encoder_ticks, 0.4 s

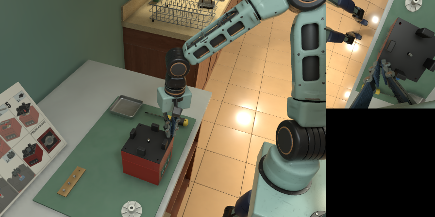R joints 64 29 66 124 -36 49 75, 405 -52 165, 0 0 -100, 77 64 0, 8. Torso joints 430. Base. Camera 223 575 855, 24 -70 -67, -93 -36 5
2771,2376,2798,3463,1643,2604,2901,8,430,0,0,2048

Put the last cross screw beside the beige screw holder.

2840,2492,2924,3464,1507,2686,2400,0,430,0,0,2048
